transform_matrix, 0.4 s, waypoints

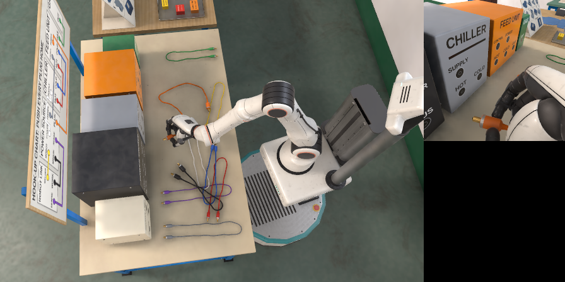R 559 -302 95, 48 1 -88, 4 -100 1, 4, tips 25 48 154, 26 83 156, 9 64 89, -15 61 80, -31 59 72. Base. Camera 632 372 1683, -15 -35 -93, -94 33 3
matrix: 0.875 0.040 0.483 0.559 0.038 -0.999 0.014 -0.302 0.483 0.006 -0.875 0.095; gripper: 0.004; thumb: 0.025 0.048 0.154; index: 0.026 0.083 0.156; middle: 0.009 0.064 0.089; ring: -0.015 0.061 0.080; little: -0.031 0.059 0.072
base: 0.000 0.000 0.000

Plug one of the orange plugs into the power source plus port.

matrix: 0.868 -0.197 0.457 0.604 -0.169 -0.980 -0.101 -0.272 0.468 0.010 -0.884 0.051; gripper: 0.000; thumb: 0.027 0.062 0.148; index: 0.028 0.070 0.149; ring: -0.015 0.062 0.079
